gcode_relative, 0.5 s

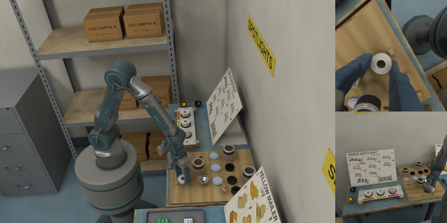R 388 -156 31, -1 0 -100, -59 80 1, 47. Base. Camera 389 -1159 1183, -2 80 -60, 99 -5 -10

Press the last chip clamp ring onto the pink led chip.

G91 G1 X10.2 Y70.1 Z62.5 A0.0 B0.0 C0.0 S37.6
